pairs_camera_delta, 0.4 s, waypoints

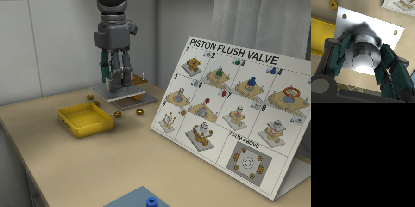R -108 -69 863, 0 92 39, 57 32 -76, 53. Camera 437, 0 -92 -38

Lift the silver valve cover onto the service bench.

position x=+1 y=+82 z=-10 rotation rx=-0.4 ry=-0.1 rz=+0.1 grip=-9
